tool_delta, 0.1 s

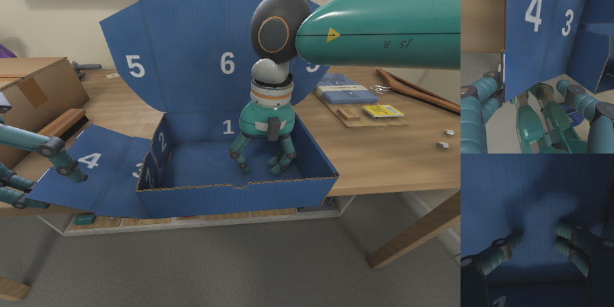R 62 270 262, 1 100 1, 100 -1 9, 40, tips 0 -29 145, 12 28 146, -12 28 146. L -253 211 168, 47 88 3, 87 -46 17, 49, tips 0 33 145, 12 -33 147, -12 -34 147. Base. Head 0 42. Camera 1039, 0 67 74, 100 0 0

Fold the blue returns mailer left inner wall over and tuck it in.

R498500510500500500506t500494501i500500501m500503502 L495543478508500507502t500502500i500499500m500501500 B500500500
